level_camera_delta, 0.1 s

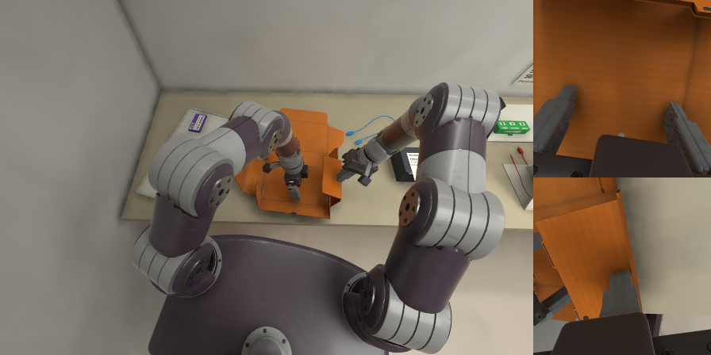R 252 734 406, -35 94 2, 92 35 -15, 0. L 118 809 414, 25 97 -6, -21 0 -98, 93. Base. Camera 827, 0 88 48, 100 0 0

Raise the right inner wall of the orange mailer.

R544507494497500488500 L500507498499500500501 B500500500
